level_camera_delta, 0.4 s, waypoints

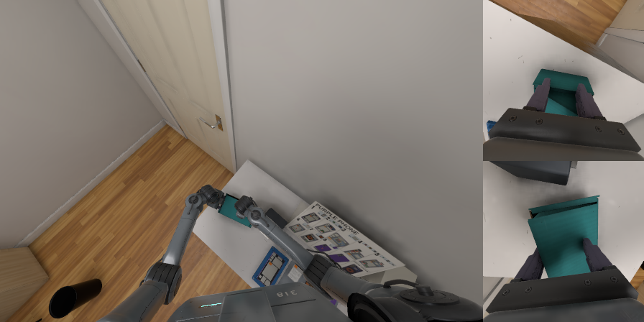R 11 949 75, -1 100 -1, -39 -1 -92, 73. L -122 967 116, 16 98 -7, 39 0 92, 51. Base. Head -7 69. Camera 1863, 0 93 36, 100 0 0

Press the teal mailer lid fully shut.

R505487510501500500499 L500505499501500500499
